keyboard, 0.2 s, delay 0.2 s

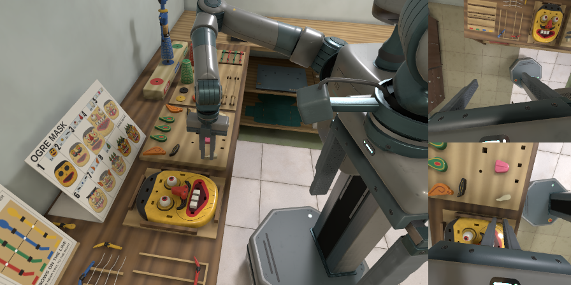R -10 713 699, -1 100 0, 99 1 -15, 19. L 167 327 188, 0 100 0, -11 0 99, 128. Base. Camera 795, 1 68 73, 100 -2 0

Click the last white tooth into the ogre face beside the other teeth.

R> d13 w43 z13
